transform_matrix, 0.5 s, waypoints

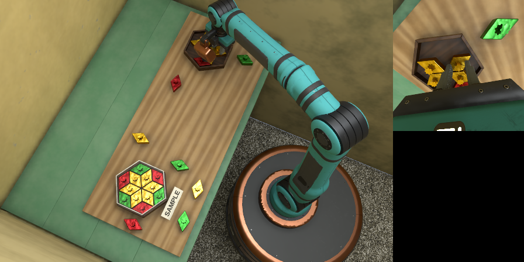R 587 -292 59, 0 0 -100, -95 31 0, 30. Camera 300 489 1403, 14 -31 -94, -89 -46 2
matrix: -0.310 -0.951 0.003 0.587 -0.951 0.310 0.000 -0.292 -0.001 -0.003 -1.000 0.059; gripper: 0.030

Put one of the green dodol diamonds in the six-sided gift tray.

matrix: -0.115 -0.993 0.000 0.517 -0.993 0.115 -0.001 -0.306 0.001 0.000 -1.000 0.091
